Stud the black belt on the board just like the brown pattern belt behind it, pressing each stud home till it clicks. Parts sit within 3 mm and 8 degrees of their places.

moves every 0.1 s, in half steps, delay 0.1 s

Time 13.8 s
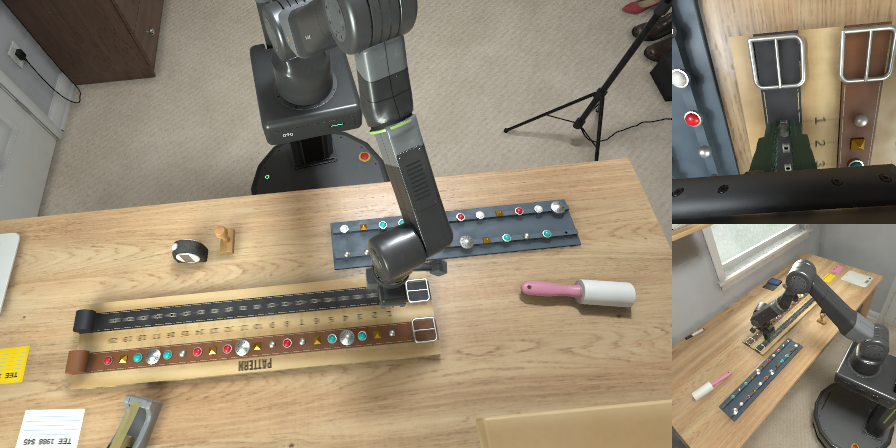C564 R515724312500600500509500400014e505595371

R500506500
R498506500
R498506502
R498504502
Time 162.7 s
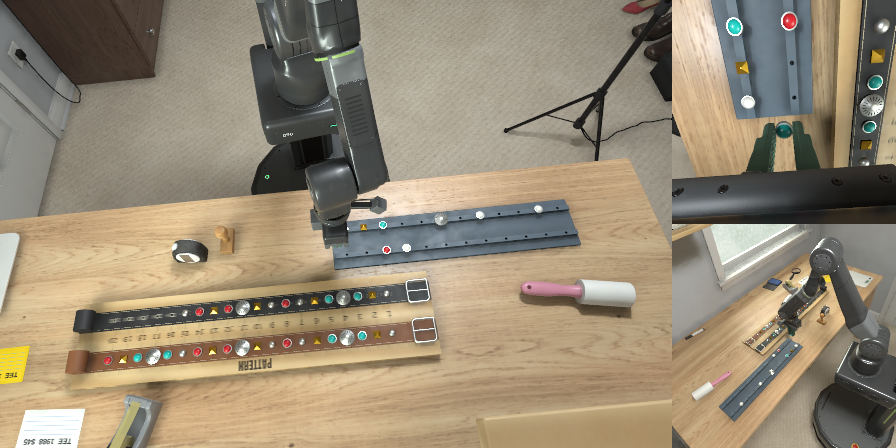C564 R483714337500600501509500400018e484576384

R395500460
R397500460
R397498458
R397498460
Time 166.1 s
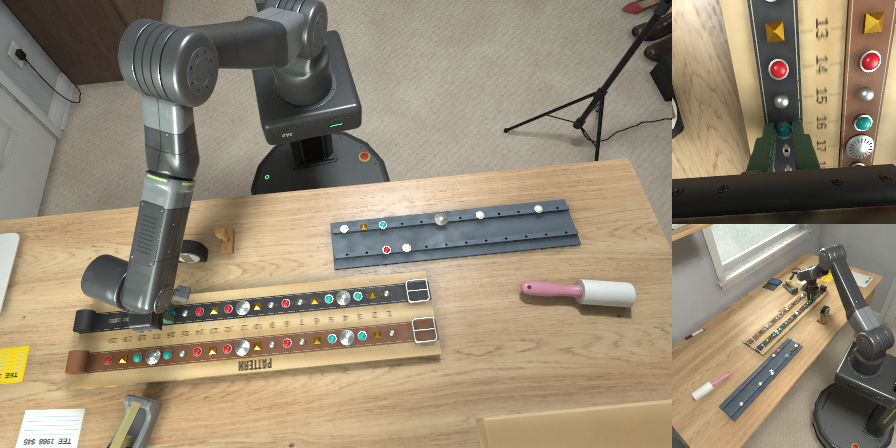C564 R397725301500600500509500400018e437607360

R500506502
hold
R502504502
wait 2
R502500502500500498515
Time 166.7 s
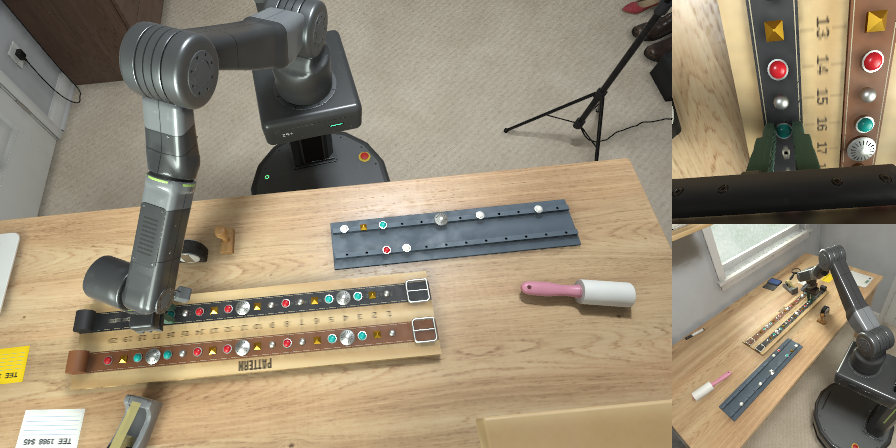C564 R397726301500600500509500400018e436607360

R502498502500500498529
hold
hold
hold
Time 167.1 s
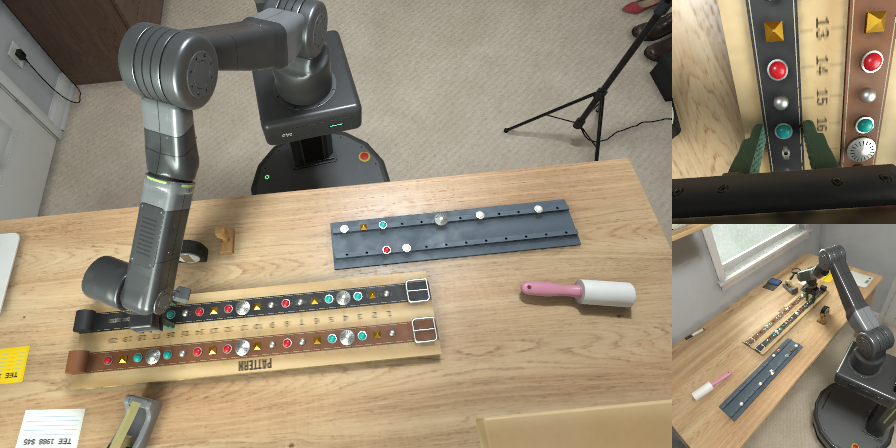C564 R398726301501600500509500400047e436607360

R500494502
R500482502
R505466503
R522452510
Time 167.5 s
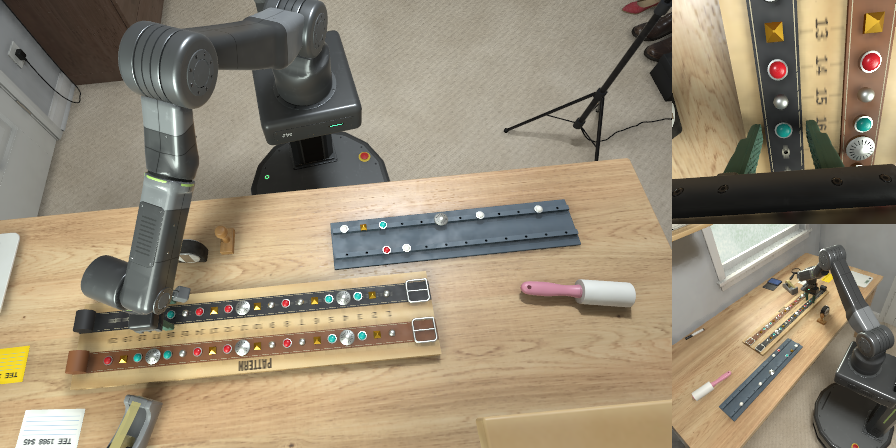C564 R397724301501600500509500400047e437605361

R544446518
R572456526
R592472534
R603486538
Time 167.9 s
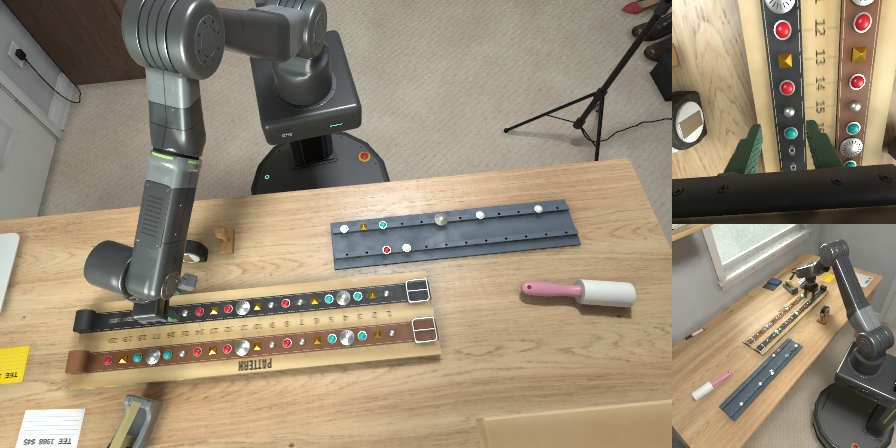C564 R409715305501600500509500400047e445594367

R605492540
R605498540500500500500
R604498538
R604498538
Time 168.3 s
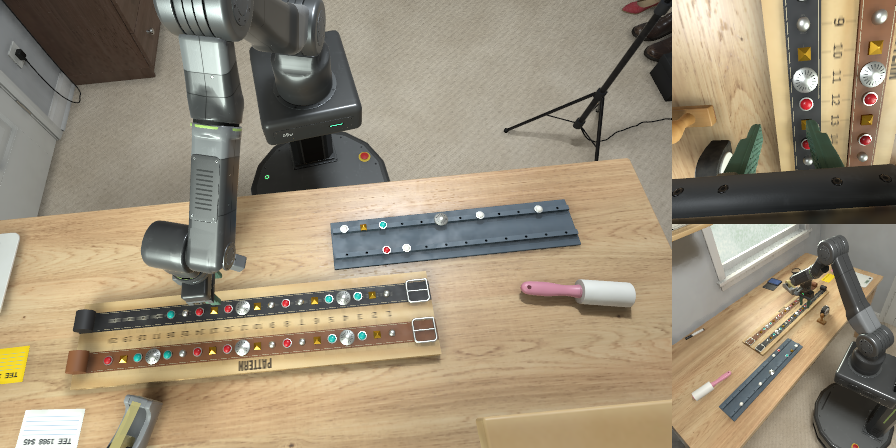C564 R431714314500600500509500400047e458586372

R605498540
R605498540
R605498540
R604498538
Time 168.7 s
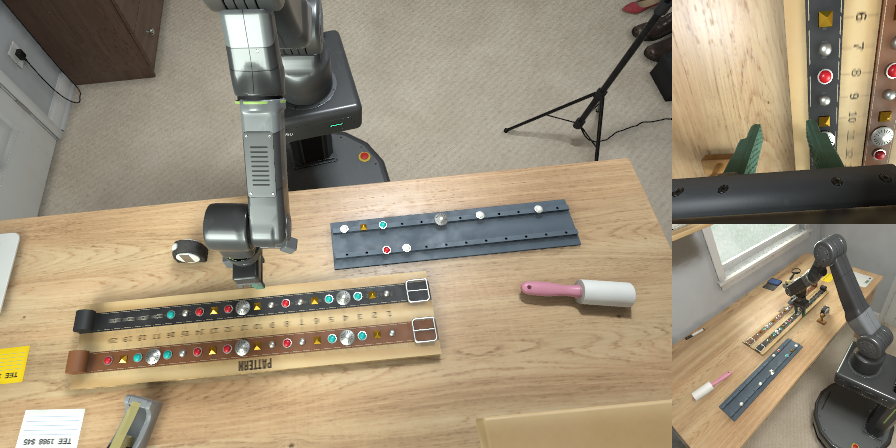C564 R453713322500600500509500400047e471581377

R603500538
R603500538
R603498540
R605498540
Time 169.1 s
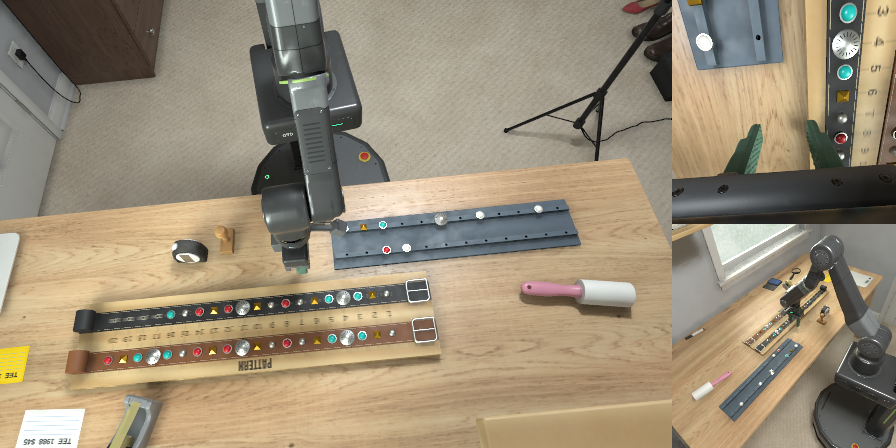C564 R476714330500600500509500400047e483578382

R604498538
R603500538
R603498538
R603498538
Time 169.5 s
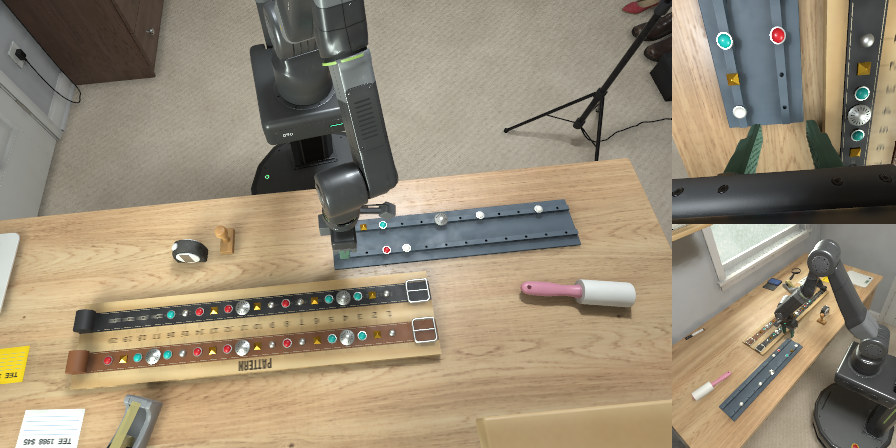C564 R498714338500600500509500400047e496576388

R603498538
R603500538
R603500538
R603500538
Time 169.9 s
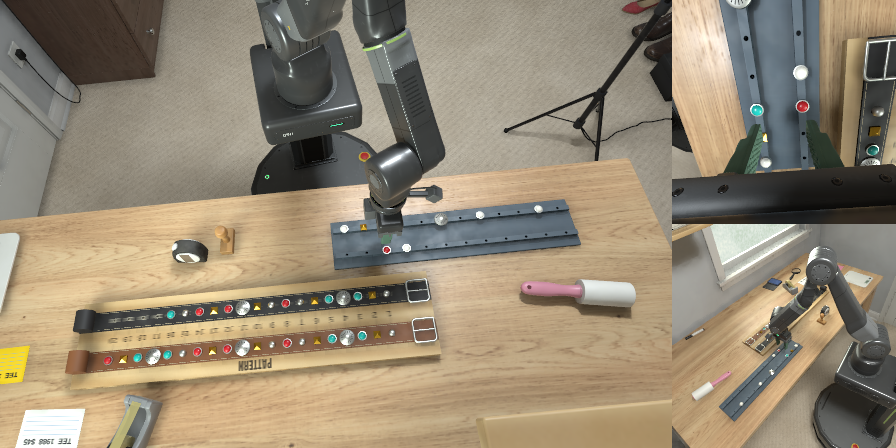C564 R520714346500600500509500400047e508577395

R603502538
R600512537
R592524536
R568538526
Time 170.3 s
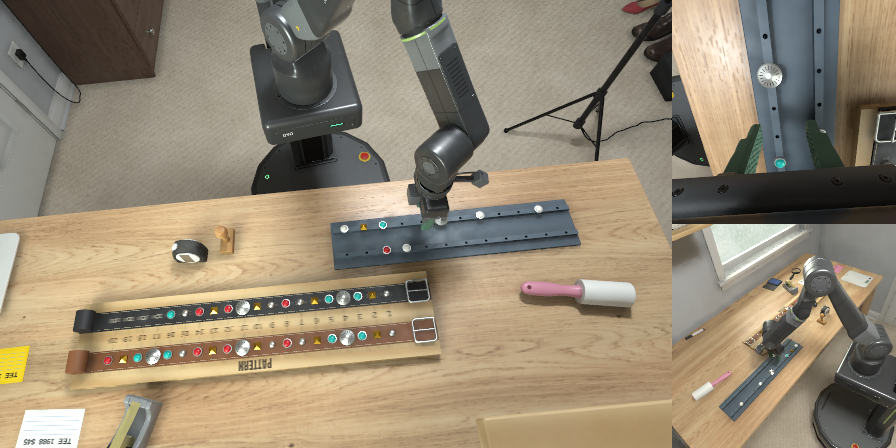C564 R542716354500600500509500400047e520580400

R539542515
R513528506
hold
hold
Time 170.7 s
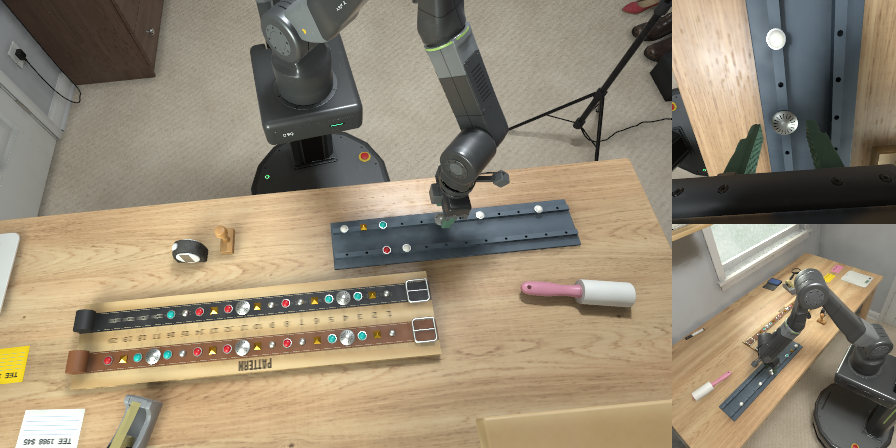C564 R550723357500600500509500400047e525585399

R498498500
hold
hold
R496498501
hold
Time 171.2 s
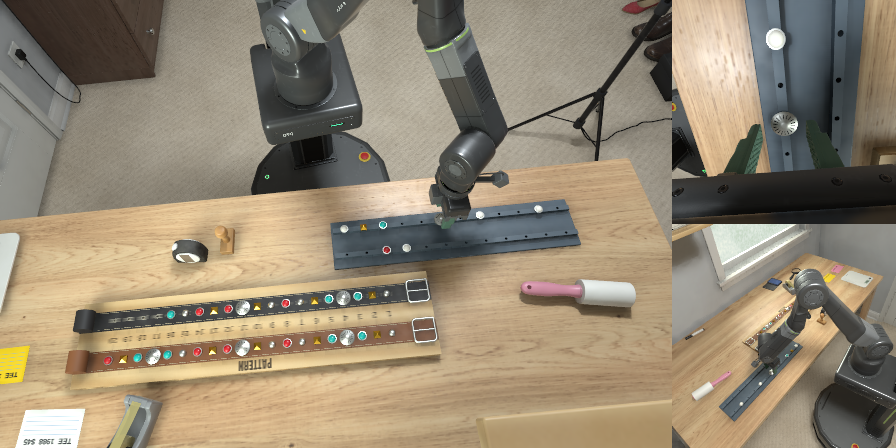C564 R550723357500600500509500400047e525585399

R496498501
hold
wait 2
R498512502
R498524502
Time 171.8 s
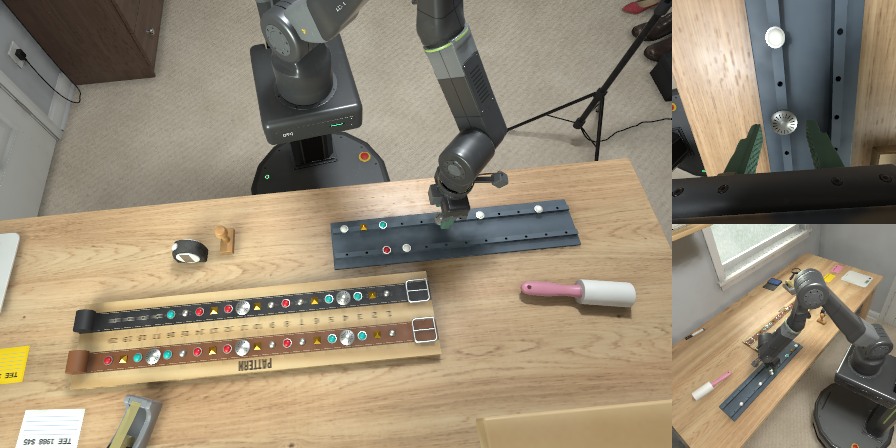C564 R550723357500600500509500400047e526585398

R498524502
R498516500
hold
hold
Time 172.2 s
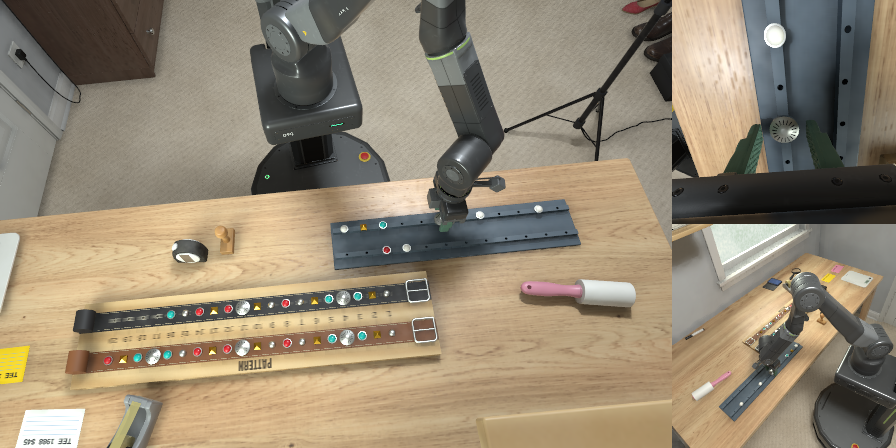C564 R550728357500600500509500400047e528588397

R498498502500500500460
R496498503500500500460
R498498502500500500460
R498498500
hold
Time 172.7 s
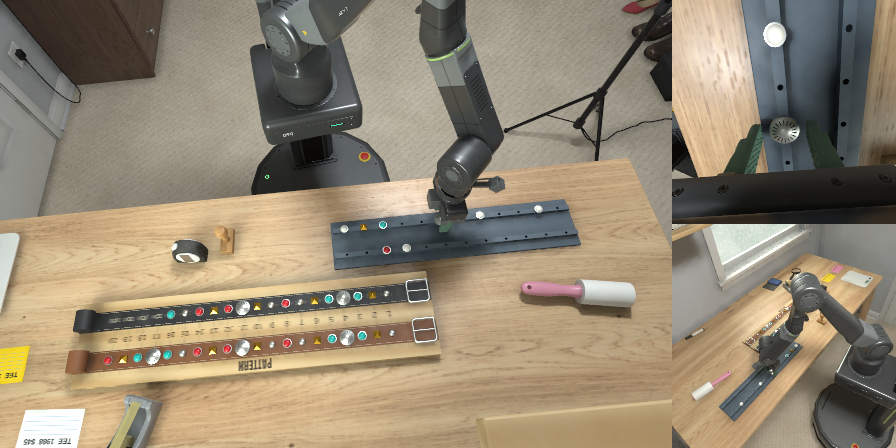C564 R550728357500600500509500400031e528588397

R496500501500500500469
hold
hold
R498498502
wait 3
R498484500
R496466499
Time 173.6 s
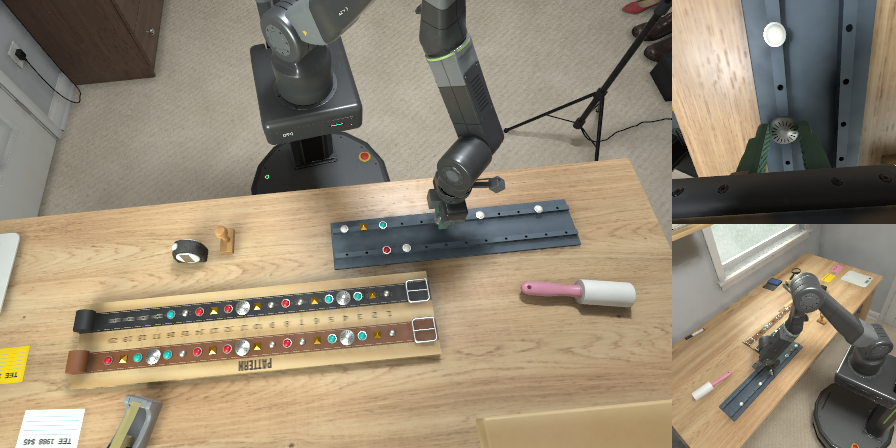C564 R549727357500600500509500400031e527587397

R479446496
R457438489
R429450476
R404468467
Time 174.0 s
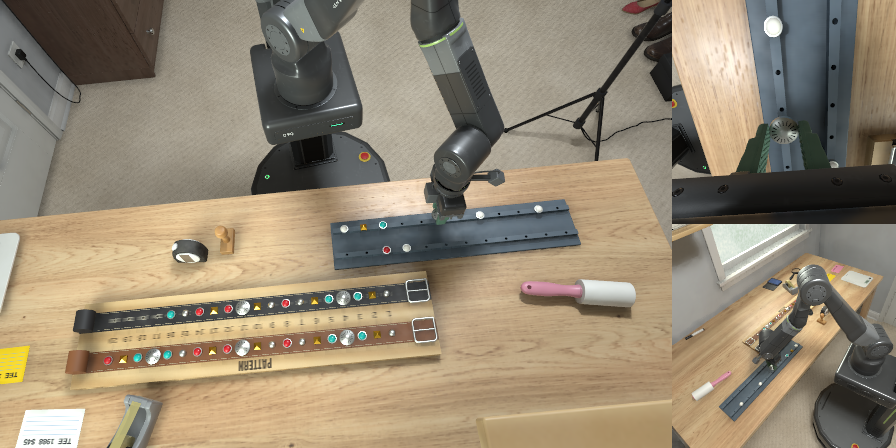C564 R544716355500600500509500400031e517579399

R392484465
R390492465
R390498463
R390498463
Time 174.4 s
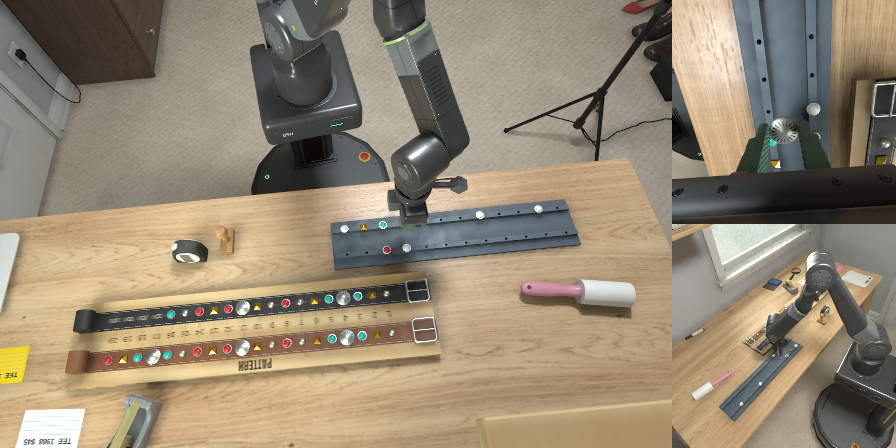C564 R521714347501600500509500400031e505577393

R390498463
R390498463
R392500463
R392500463
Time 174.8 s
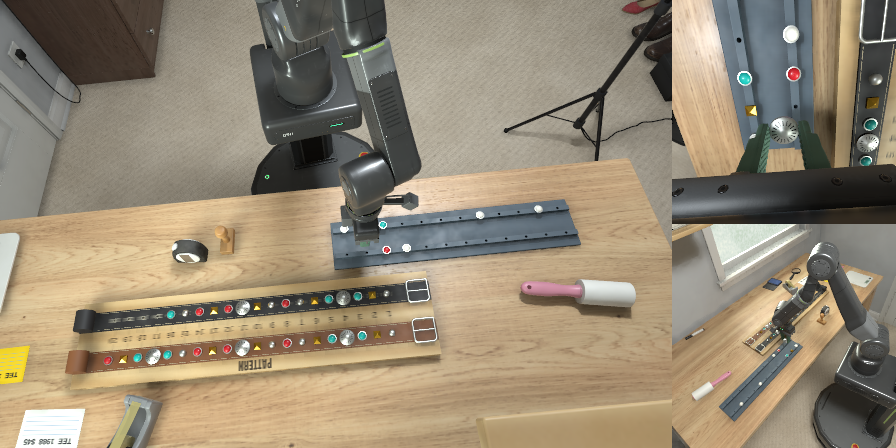C564 R498713339501600501509500400031e492576387

R390498463
R390498465
R392500465
R392500465
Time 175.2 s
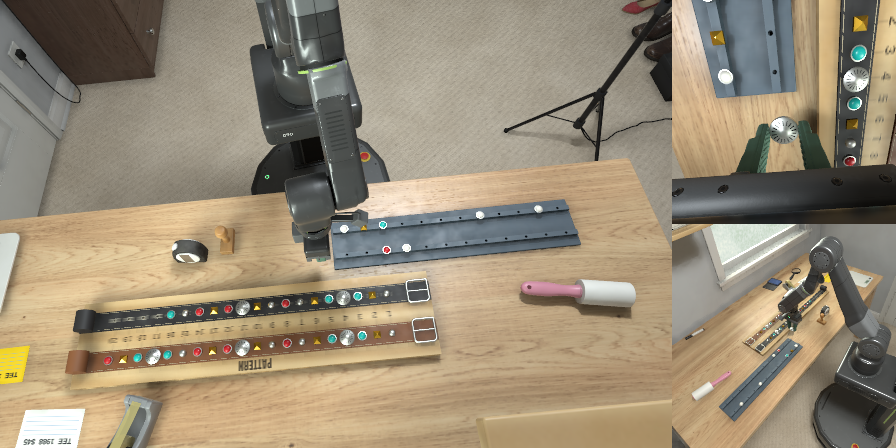C564 R474713331501600500509500400031e479578381

R392498463
R392498463
R392500465
R392498465
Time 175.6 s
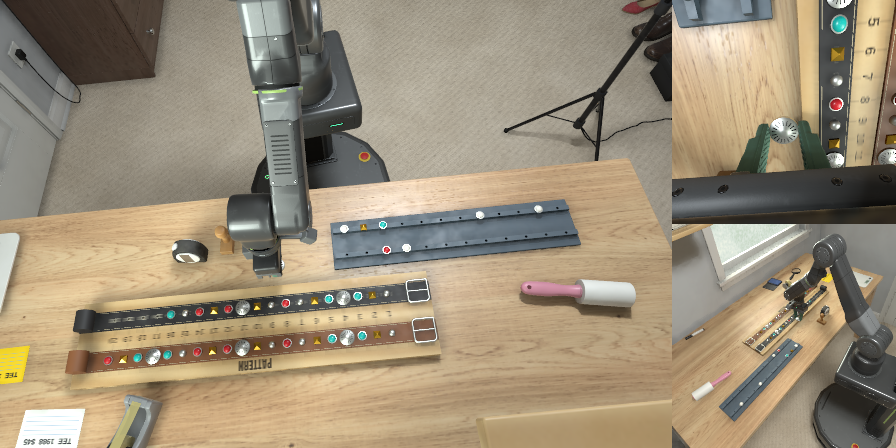C564 R451714322501600500509500400031e466582375

R392498465
R392498463
R392500465
R392498465
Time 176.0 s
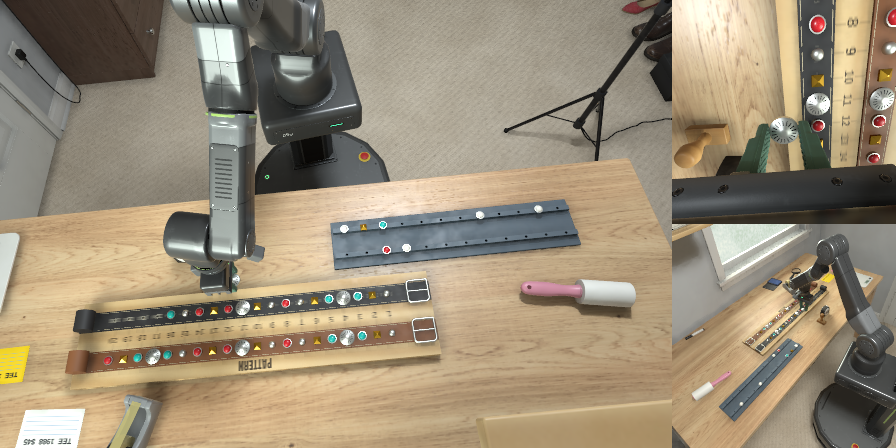C564 R427714314500600500509500400031e453588371

R394498464
R394500464
R394508464
R400516465
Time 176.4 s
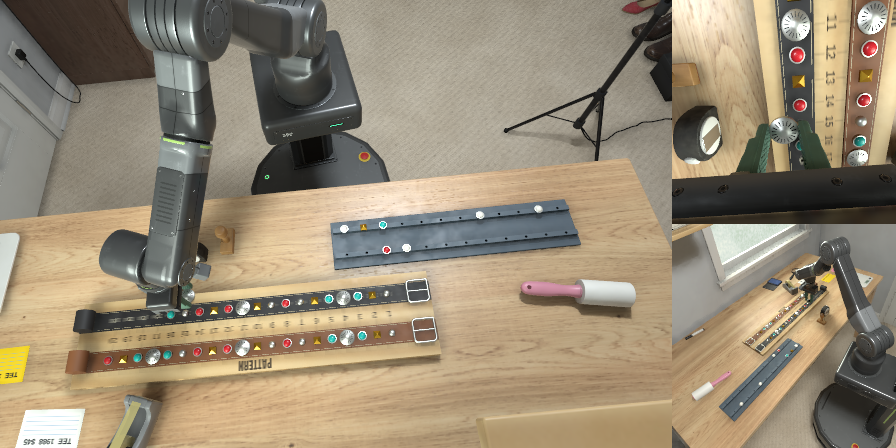C564 R404714306500600500509500400031e440597366

R424528475
R452534484
R479524494
hold
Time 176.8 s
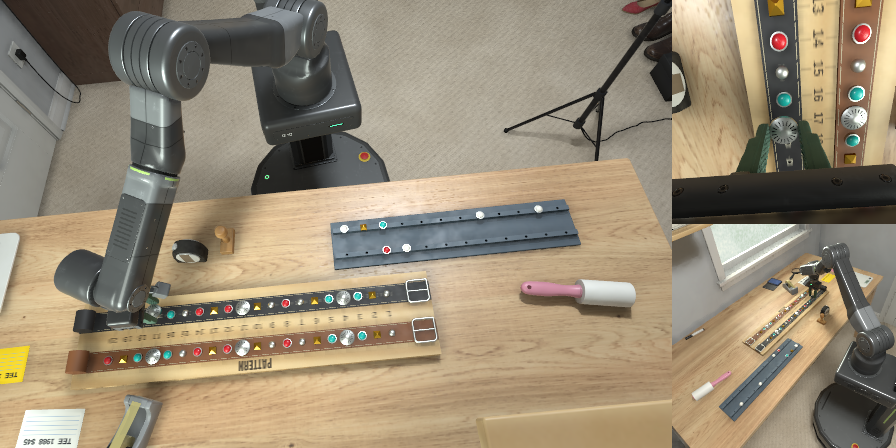C564 R389720301500600501509501400031e432607362

hold
hold
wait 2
R503498504
R505498503
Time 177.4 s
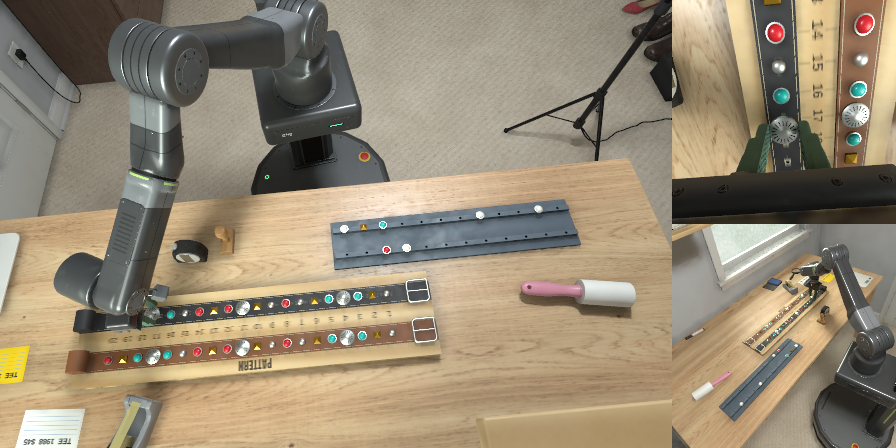C564 R389721301500600500509500400031e433607362

hold
hold
hold
R502510502
R502520502
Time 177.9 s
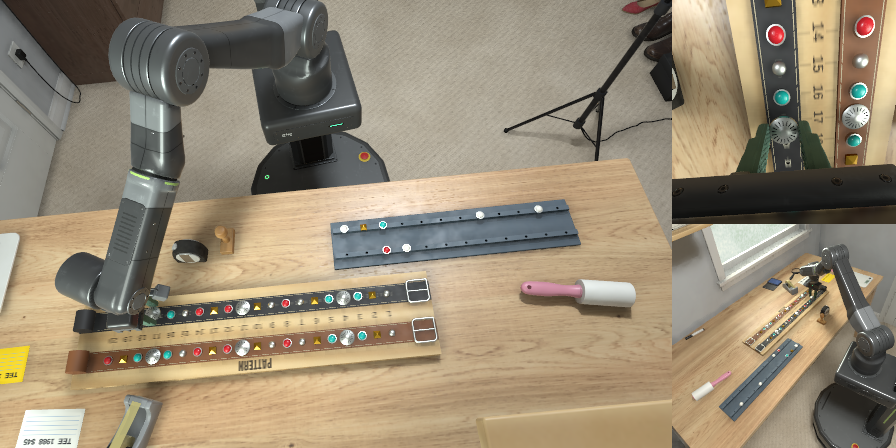C564 R390721301500600500509500400031e433607361

R502520502
R500512502
R500506502
R500506502
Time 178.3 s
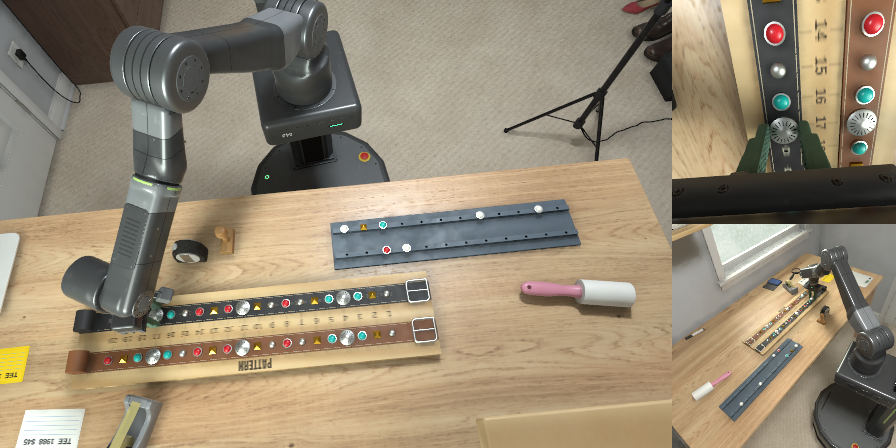C564 R390725301500600500509500400031e432609360

R502506502
R502506502
hold
hold
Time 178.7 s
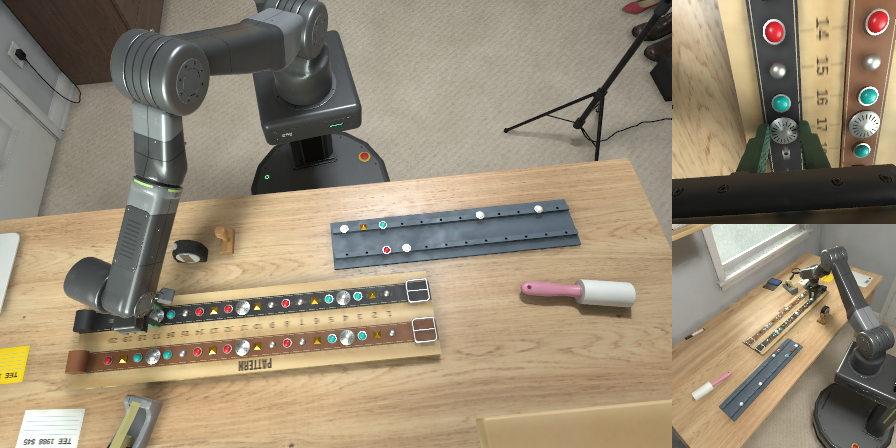C564 R390726301500600500509500400031e432610360

R503500504500500500514
R503498504500500500511
hold
hold
hold
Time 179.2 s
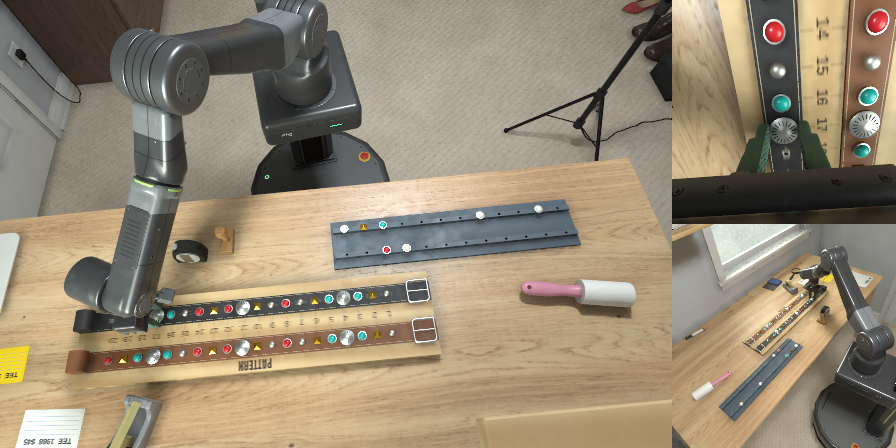C564 R390726301500600500509500400045e432610360

R500494502
R500482500
R502466502500500500492
R520452511
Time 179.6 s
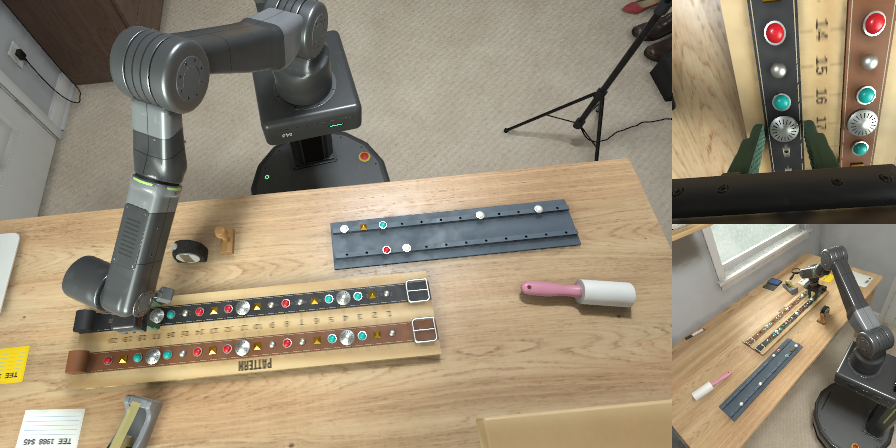C564 R390723301500600500509500400034e433608361

R542446521
R570454530
R590470536
R599486541
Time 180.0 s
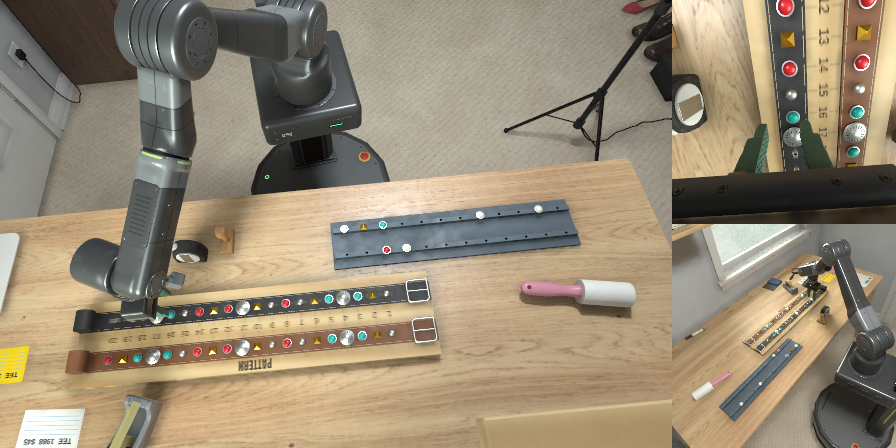C564 R403714306500600500509500400034e441596367

R600494545
R602498545
R602498545
R601498543
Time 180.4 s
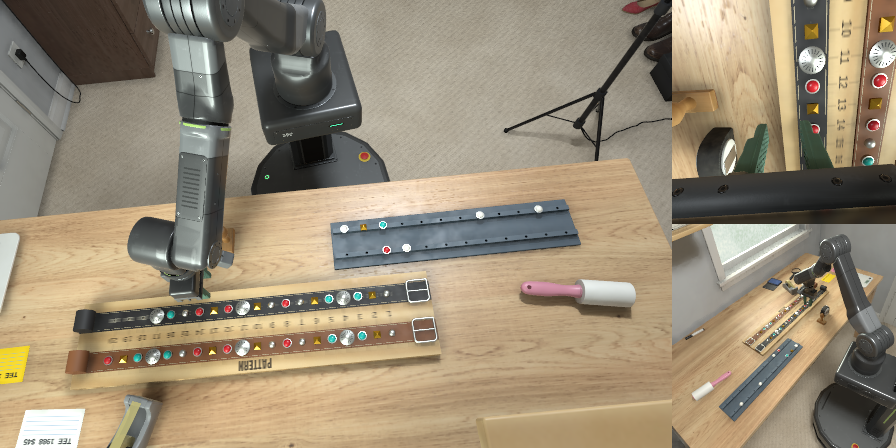C564 R425714316500600500509500400034e453587372

R601498543
R602498545
R600498545
R599498543
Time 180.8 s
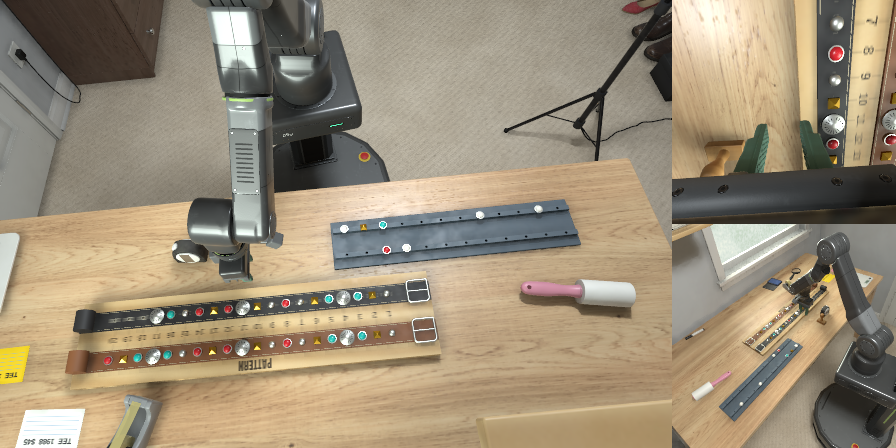C564 R446713325500600500509500400034e465580377

R601498543
R601498543
R599498543
R599500543
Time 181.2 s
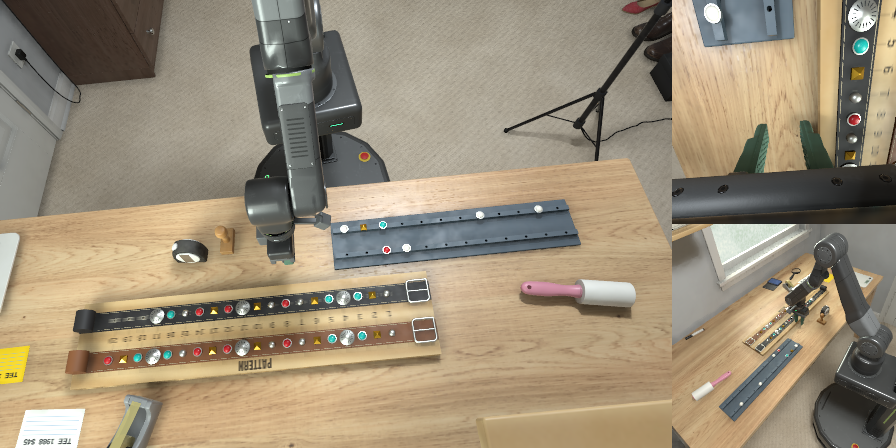C564 R468713334500600500509500400034e477577383

R600500545
R601498543
R601498543
R599500543
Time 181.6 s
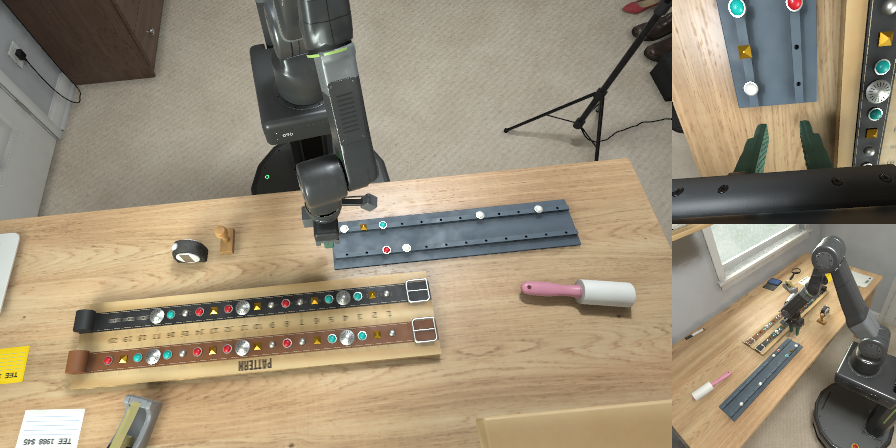C564 R490713343499600500509500400034e490574389

R597504543
R597514543
R592524538
R566536529
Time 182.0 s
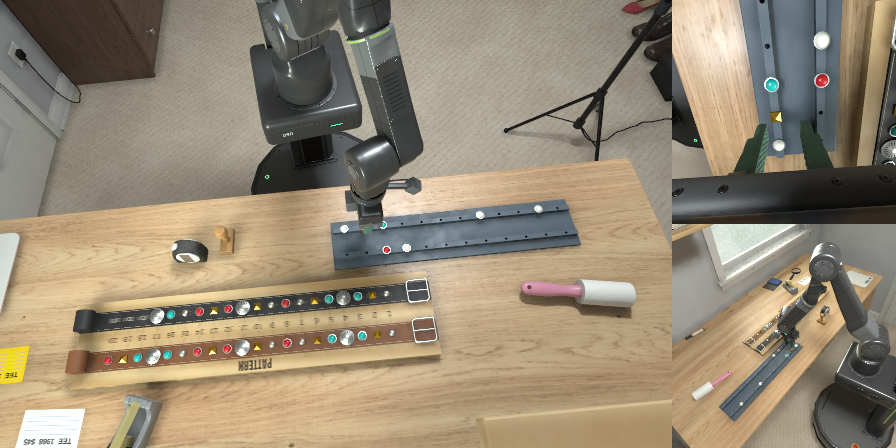C564 R510716352499600500509500400034e503576394

R538542518
R516528507
hold
hold
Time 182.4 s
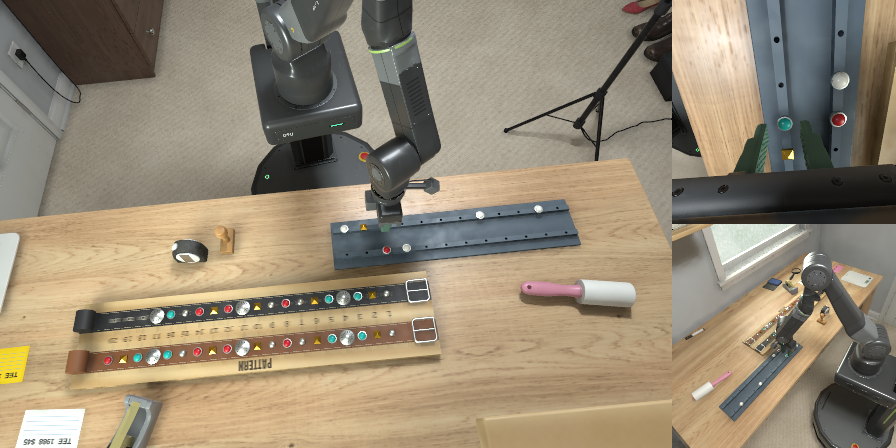C564 R516722354500600500509500400034e508579392

hold
R498500500
hold
R498506502
R498518502
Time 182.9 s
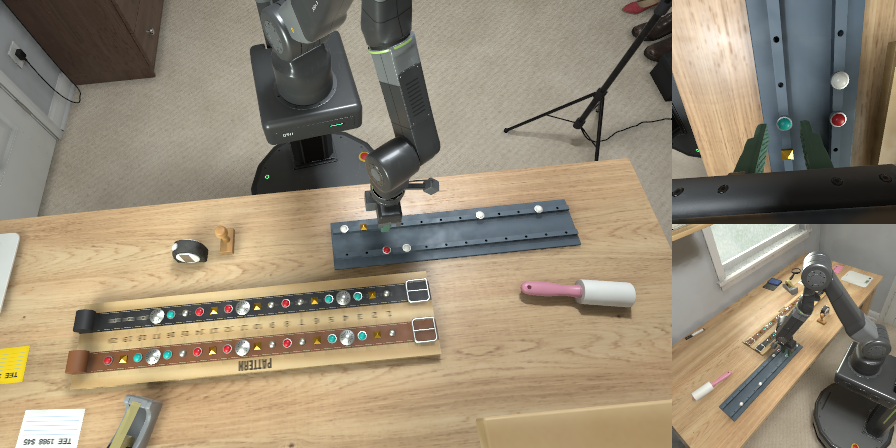C564 R516723354500600500509500400034e509580391

R498526502
R500520500
R498510500
hold
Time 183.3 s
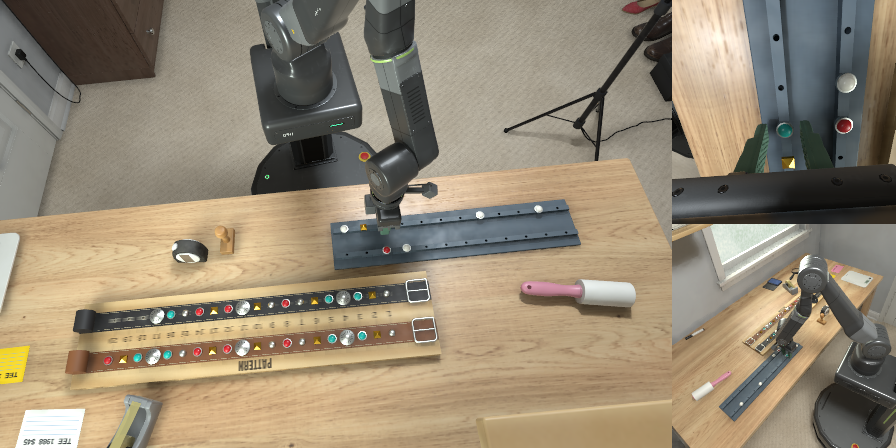C564 R516727354500600500509500400034e511583388

R498500502
R498500502500500500467
hold
hold
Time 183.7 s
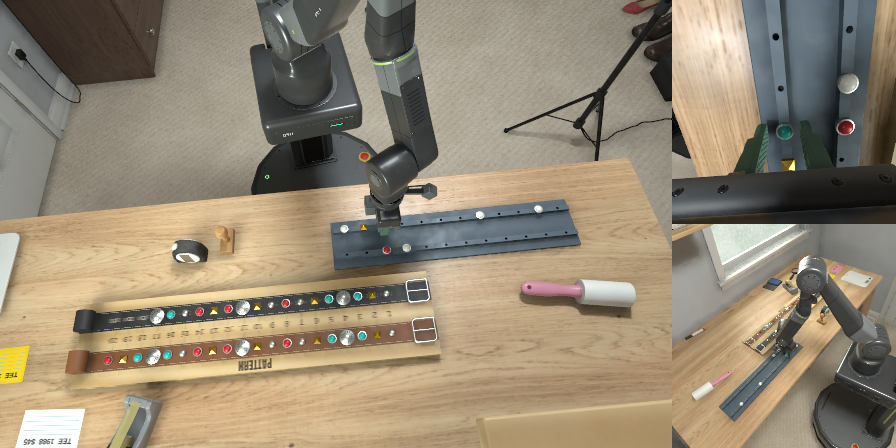C564 R515728354500600500509500400034e511583388

hold
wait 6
R496498503
hold
hold
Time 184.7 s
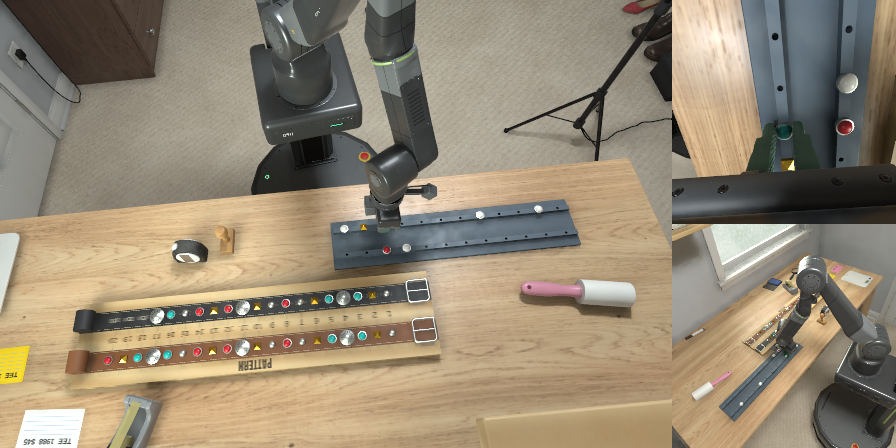C564 R515728354500600500509500400018e511583388

hold
R498484502
R494466501
R481448493
